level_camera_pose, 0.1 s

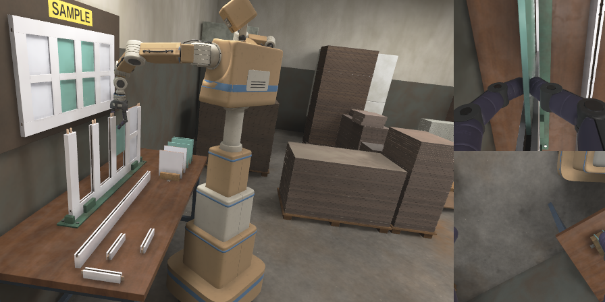R 271 161 2035, 0 100 0, -65 0 -76, 126, tips 0 -74 146, 0 74 147. L -549 408 1519, -6 100 1, 100 6 -8, 0, tips 0 6 145, 0 -9 146. Base. Camera 1453, 3 30 95, 99 -11 0
R568540759500600500435500424126t500500500i500500500 L363602630494600501600506492000t500500500i500500500 B500500500

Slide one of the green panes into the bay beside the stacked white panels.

L363615630493600502599507492000t500472481i500544465
